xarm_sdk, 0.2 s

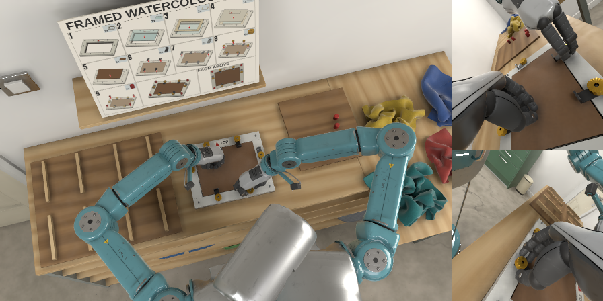R 402 -46 855, -1 0 -100, -3 100 0, 22, tips 12 28 124, 24 66 126, 6 65 125. L 510 51 851, 0 0 -100, -24 97 0, 0, tips 15 -41 123, 23 -54 124, 6 -54 124. Base. Camera 65 119 2159, 35 -9 -93, -25 -97 0
right.set_servo_cartesian([402.5, -45.5, 855.4, -179.9, -0.6, -178.2])
right.set_gripper_position(196)
right.move_thumb(12.0, 28.4, 123.5)
right.move_index(24.4, 66.1, 125.6)
right.move_middle(5.9, 64.9, 124.7)
left.set_servo_cartesian([509.7, 51.4, 851.0, -179.9, 0.0, -166.1])
left.set_gripper_position(0)
left.move_thumb(15.2, -41.2, 122.8)
left.move_index(23.3, -54.3, 123.9)
left.move_middle(6.4, -54.3, 123.6)
base.move(0.0, 0.0, 0.0)

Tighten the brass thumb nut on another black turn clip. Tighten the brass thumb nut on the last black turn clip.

right.set_servo_cartesian([403.4, -45.6, 855.0, -179.9, -0.7, -178.3])
right.set_gripper_position(201)
right.move_thumb(13.5, 28.3, 124.1)
right.move_index(24.0, 66.0, 125.4)
right.move_middle(6.0, 65.9, 124.8)
left.set_servo_cartesian([509.1, 51.0, 843.8, -179.9, -0.3, -166.1])
left.move_thumb(16.1, -42.6, 122.7)
left.move_index(23.3, -54.7, 124.1)
left.move_middle(6.3, -54.5, 123.5)
